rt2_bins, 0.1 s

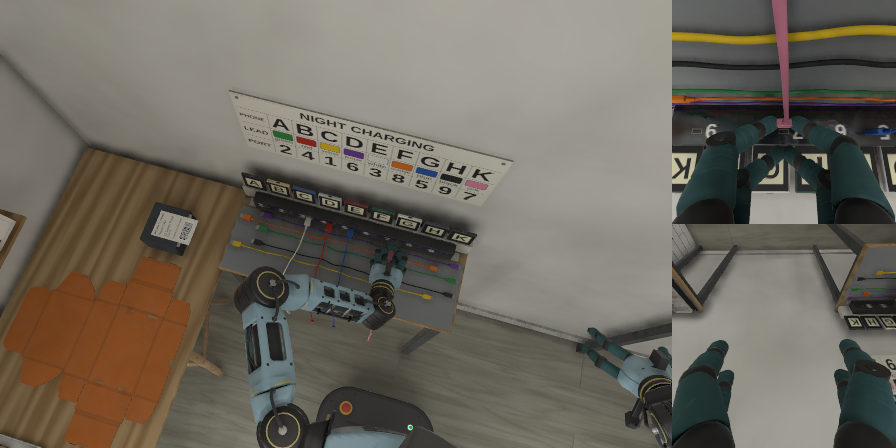R 391 -350 1229, 57 0 -82, 0 100 0, 112, tips 19 -66 131, 19 66 131, -19 66 131, -19 -66 131. L 556 120 902, 84 0 -54, 0 100 0, 10, tips 19 13 131, 19 -13 130, -19 -6 130, -19 5 130. Base. Camera 150 156 2227, 32 9 -94, 27 -96 0

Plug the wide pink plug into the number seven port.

0 128 128 128 128 128 128 0 128 128 128 128 128 128 128 128 128 128 128 128 132 128 129 129 128 129 255 128 128 128 128 128 128 128 128 128 128 128 128 128 128 128
